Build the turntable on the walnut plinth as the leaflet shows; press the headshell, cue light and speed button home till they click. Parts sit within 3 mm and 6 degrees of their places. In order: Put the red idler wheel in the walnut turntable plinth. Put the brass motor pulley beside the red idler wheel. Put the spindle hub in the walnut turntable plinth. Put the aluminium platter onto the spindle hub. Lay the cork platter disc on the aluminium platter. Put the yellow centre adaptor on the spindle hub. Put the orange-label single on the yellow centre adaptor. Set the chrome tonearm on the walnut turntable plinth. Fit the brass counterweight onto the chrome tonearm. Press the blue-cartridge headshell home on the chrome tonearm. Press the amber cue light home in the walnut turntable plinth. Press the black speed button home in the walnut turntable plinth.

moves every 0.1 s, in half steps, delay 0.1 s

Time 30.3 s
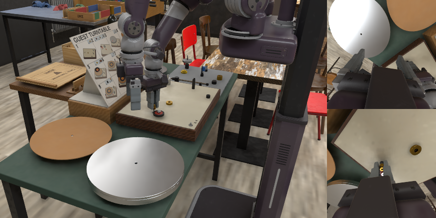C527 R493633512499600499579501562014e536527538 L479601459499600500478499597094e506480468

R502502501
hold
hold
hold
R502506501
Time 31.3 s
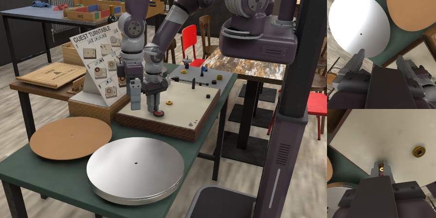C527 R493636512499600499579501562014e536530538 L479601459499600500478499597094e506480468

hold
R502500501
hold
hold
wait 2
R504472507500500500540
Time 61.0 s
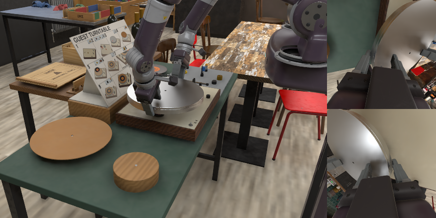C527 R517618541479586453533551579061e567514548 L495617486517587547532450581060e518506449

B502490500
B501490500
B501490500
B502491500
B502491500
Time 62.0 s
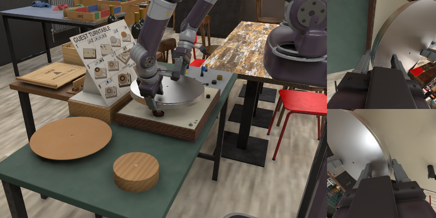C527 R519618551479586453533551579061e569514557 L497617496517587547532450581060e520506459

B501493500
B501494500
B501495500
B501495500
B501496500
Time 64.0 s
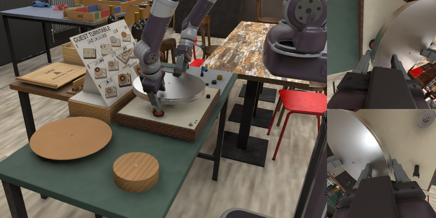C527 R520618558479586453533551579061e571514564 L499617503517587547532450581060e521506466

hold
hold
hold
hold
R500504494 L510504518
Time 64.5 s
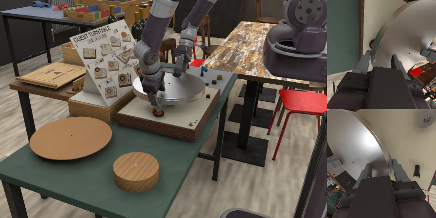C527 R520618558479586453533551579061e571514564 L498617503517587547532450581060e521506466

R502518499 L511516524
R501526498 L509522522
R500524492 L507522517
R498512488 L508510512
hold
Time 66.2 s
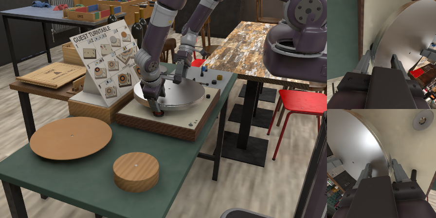C527 R521625560479586453533551579061e570521566 L499625505517587547532450581060e520513467

R498508488 L510508512
R498504488
L507494510
hold
hold
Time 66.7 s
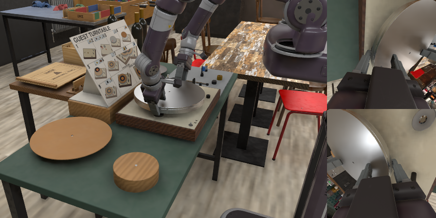C527 R521628560480586453532552579061e570523566 L499627505517587547532450581060e520515467

hold
R498502488 L508502512
R498512488 L508512512
R500516485 L507514510
R500514485 L507512510
R500506485 L507504510
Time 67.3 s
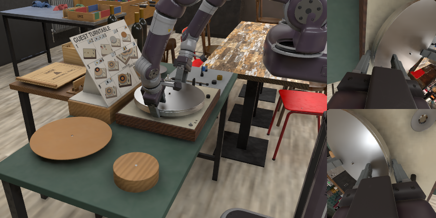C527 R521631560480586453533551579061e569526566 L499631505517587547532450581060e520518467

hold
hold
R502494493 L506492507
R501494498 L502492501
R502494501 L501492496
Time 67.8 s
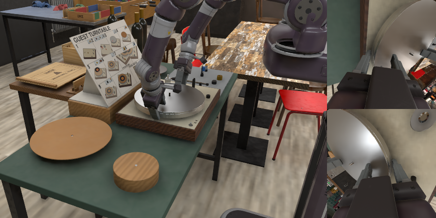C527 R521632560479586453533552579060e569528567 L499632505517586547532450580059e520520467

R504494507 L498492492
R507492510 L497490490
R507492510 L498492488
R505486509 L497486490
R502480506 L498480494
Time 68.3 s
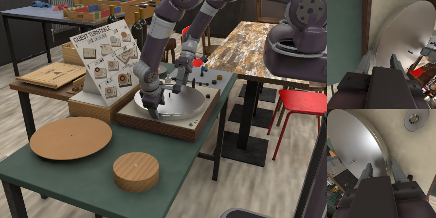C527 R522632562479585451532553579056e570528568 L499631503518585549532448579056e519520465

R502484501 L499484496
hold
hold
hold
R501476498500500500488 L501476498500502500487
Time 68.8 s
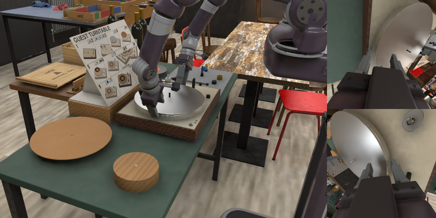C527 R523629563479585451532553579056e571525569 L498629502518585549532448579056e519518464

R502456493502502499500 L496456493498504501500
R503454468505510496500 L483468478492514507500
R506468438510518491500 L468494462486524510500
R505486421513524488500 L459516454485528511500
R506498417515528487500 L456526453485530511500
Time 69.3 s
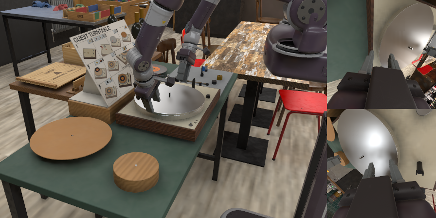C527 R523621554478588458542547578044e571515563 L493624496519589541544455578043e519513463

R508502416515526487500 L457528454483530512500
R511502417513526488500 L457526454483530512500
R511504417513528488500 L460526456483530513500
R511504417515528487500 L460528456483530513500
R509502420514526490500 L458526456483528513500
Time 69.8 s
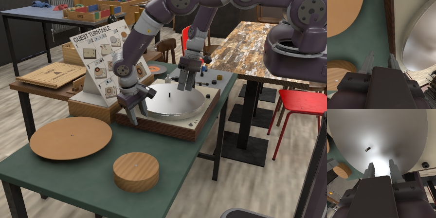C527 R525622528481596479569528567044e567505538 L479632482518596520571474565043e515526461

R508502422514524490500 L460526458483526513500
R508504431512522490500 L467520466486522510500
R508504443508518491500 L476514476490516507500
R505504461507514494500 L490506488493510506500
R503504476503508497500 L499500498
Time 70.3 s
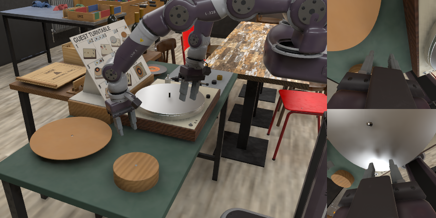C527 R527624511487599492582515555044e557502520 L471637474512599507583486554043e515534460

R503502489501504498500
hold
hold
hold
hold
hold
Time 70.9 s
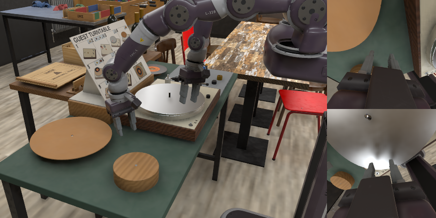C527 R527624510488599493583514554044e555502518 L471637474512599506583487553043e515534460

hold
R505496503 L505496503
hold
hold
R502500501
hold
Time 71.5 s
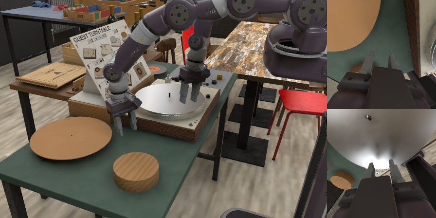C527 R527624510488599493583514554044e555502518 L471637475512599506583487553043e515533460

B502501500
B509505500
B518512500
L496502499 B528518500
R495502497500500500500 B536523500
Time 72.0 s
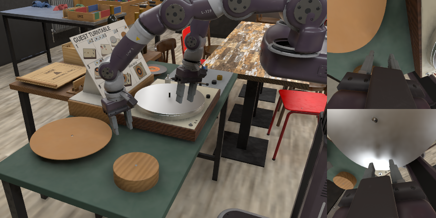C527 R522624509488599493583514554044e550502517 L466636474511599506583487554043e510534460

B543528500
B549531500
R502498499 B553534500
B554535500
B555535500
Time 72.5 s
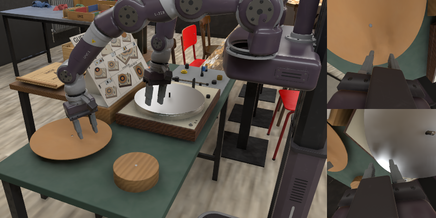C527 R491624503488599493583514554044e523502512 L435637468512599506583487553043e482534454

B554534501
B551533501
B546530500
B539525500
B531520500
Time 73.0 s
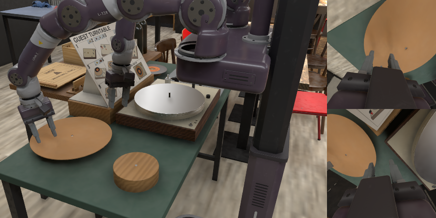C527 R456624496488599493583514554044e485502505 L400638461512599506583486554043e445533447

B523515500
B513509500
hold
hold
hold
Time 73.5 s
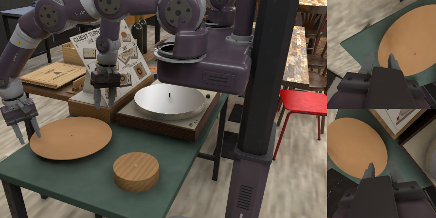C527 R449624495488599493583514554044e478501503 L393637460512599506583486554043e437533446

hold
hold
hold
hold
hold
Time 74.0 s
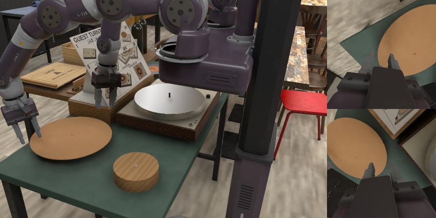C527 R449624495488599493583514554044e478502503 L393637460512599506583486554043e437533446

R505514503 L505502503502500501500
R502534501 L504510505
R502550501 L504516505502500501500
R502558501 L503518503
R500554500 L505518503
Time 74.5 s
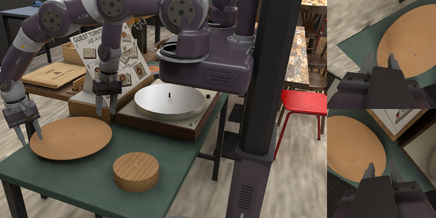C527 R449633495488599493583514554044e477509503 L394640460511599508583486553043e437536445

R499546498 L507518502
R499538498 L505514503
R498530499499500502500 L505512503
R498516499
hold
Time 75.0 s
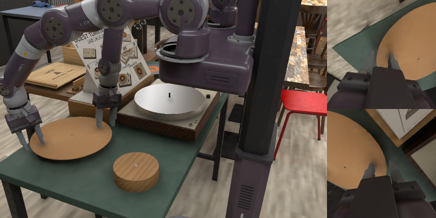C527 R448644495488599493583514554044e477521503 L394645461511599508583486553043e438541446

hold
hold
hold
R500502500 L509500503
R496506499501498502500 L514502506
R491506497 L517502509
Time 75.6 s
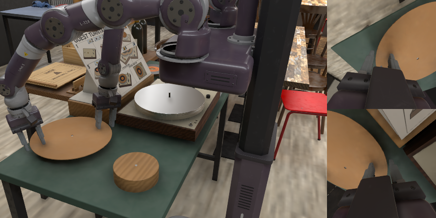C527 R447645494487599493583515554044e476523503 L396646461511599508583486553043e438540446

R490502495501498502500 L516498510
L512498507
hold
hold
R497482497 L509482503
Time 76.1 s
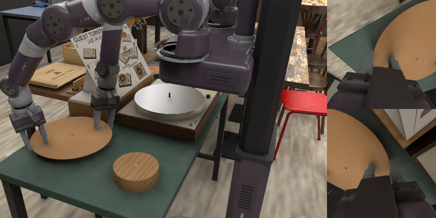C527 R446645494487599493582515555045e475523502 L397645462510599508584487553045e438538447

R495462497 L509462503
R495440497 L507440504
R498426499 L512428505
R498420499 L510422505
R495422497 L509424503
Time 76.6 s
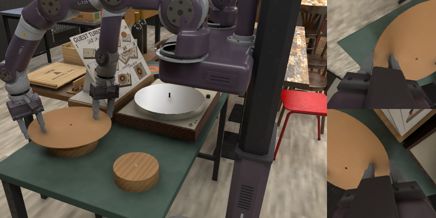C527 R446632494487599493582515555045e476512502 L397632462509599508584488553045e438526447

R495438497 L509440503
R495456497 L509458503
R495476497 L509478503
hold
hold
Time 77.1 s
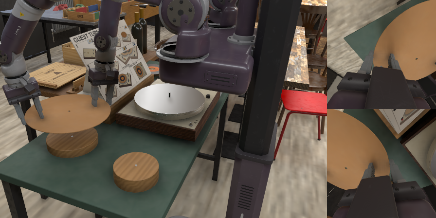C527 R447621494487599493582515555045e477499502 L397621462510599508584488553045e439514447

hold
B496500500
B485500500
L511496503 B469500500
B456499499
R507490494 B448499499
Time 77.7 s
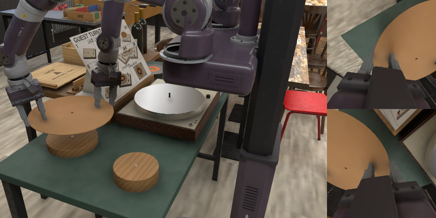C527 R454622491488599493583514554045e488499498 L404621459510599508584487553045e450513442

B445500499
B450500499
B459499500
B473500500
B488500500
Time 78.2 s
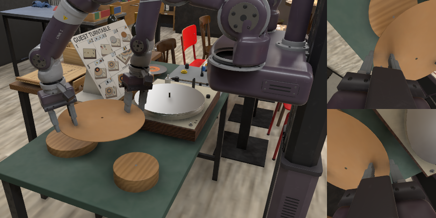C527 R479620481487599493583515554045e508499491 L429620450510599508584488553044e470514435

B497494500
B497485500
B494475500
B491466500
B488456500
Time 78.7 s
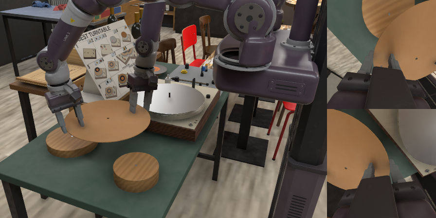C527 R484621487488599493583514554045e517499498 L434621456510599508584487553045e479514442

B485448500
B484443501
B483439501
B483437500
B483436500
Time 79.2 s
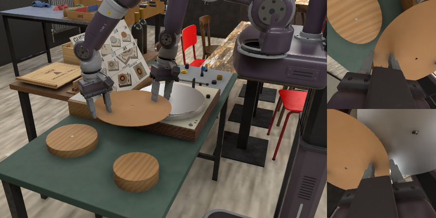C527 R502621509487599493583514555045e533499518 L452621477510599508584487553045e495514462

B483437501
B483441501
B485445500
B487451500
B489459500
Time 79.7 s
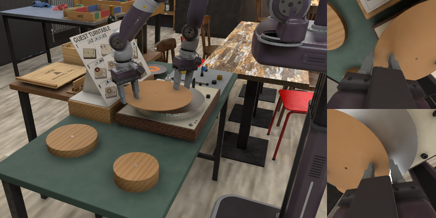C527 R525621539487599493582515555045e557499549 L475620507510599508584488553044e519514493

B491468500
B494478500
B496488500
hold
hold
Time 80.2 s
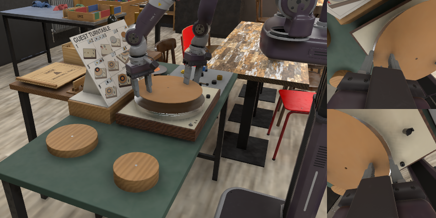C527 R533621550487599493582515555045e563499558 L483620518510599507584488553044e525514502

hold
hold
hold
hold
hold
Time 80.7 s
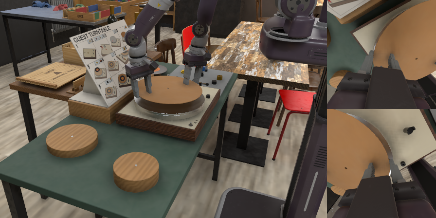C527 R533621549487599493582515555045e563499557 L483621517510599508584487553045e525514502

hold
R501498496 L515502502
R507502496 L521504502
R505506496 L520506502
R501506498 L516508504
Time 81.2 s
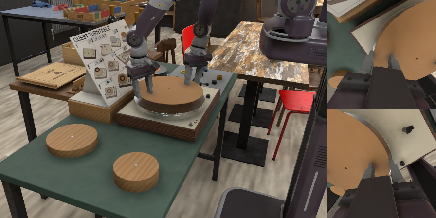C527 R534622548487599493583514555045e564499557 L484621517510599508584487553045e526514502

R499504498 L512508505
L509504503
hold
L509498503
hold
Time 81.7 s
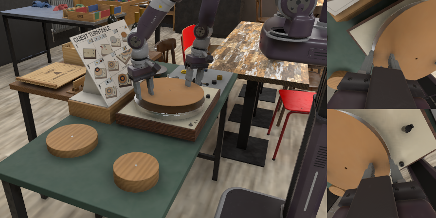C527 R535623548487599493582515555045e564501557 L485623517510599508584487553045e526514502

hold
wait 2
R494502495 L509506502
R494508495 L509512502
R494512495 L507516502
R495512497 L507514504
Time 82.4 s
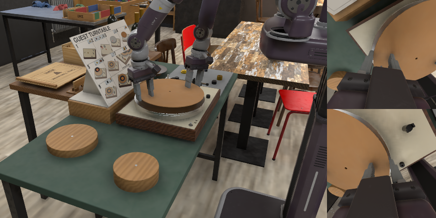C527 R535625548487599493582514555045e564502557 L485624516510599508584487553045e525516502

L509508503
hold
hold
hold
hold
R495506497 L507508504
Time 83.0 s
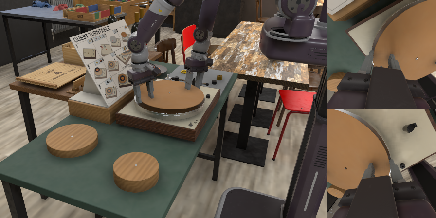C527 R535626548487599493582515555045e564504557 L485626516510599508584487553044e525517502

R495514497 L507516504
R497510497 L509512503
hold
L509500503
hold
hold
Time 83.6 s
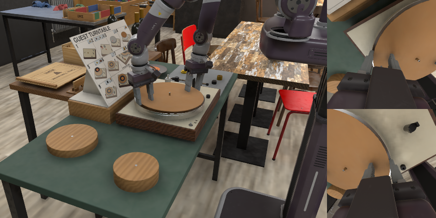C527 R535629548487599493583515555045e564506557 L485628516510599508584487553044e525520502

hold
R500496500 L504498501
R505496503 L499498498
R508496506 L495498497
R512496507 L493496496
R511490507 L494490495
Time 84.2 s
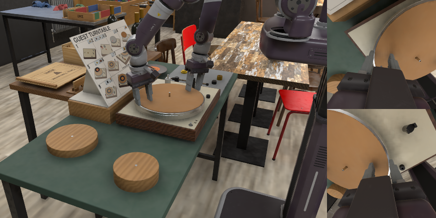C527 R536629549486599493582515555044e565506557 L484628516511599508584486553043e525521501

R508486506 L497484497
R507490504 L499488498
R507496502
hold
hold
R504478513500498500511 L509480489499492502500
